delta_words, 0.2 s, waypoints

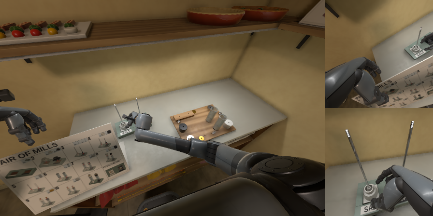R -221 579 408, -64 76 -6, 4 11 99, 25, tips 17 18 123, 26 75 125, 6 43 75, -13 40 67. L -448 341 191, 18 94 -30, 50 -35 -79, 59, tips 17 -9 124, 27 -85 125, 6 -85 125, -16 -85 121. Base. Head -16 47. Camera 678, 0 73 68, 100 0 0

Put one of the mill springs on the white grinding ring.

R right 0 open 27t500482501i502520501m500516533r500500500 L right 0 open 1t500500500i500500500m500500500r500500500 B500500500
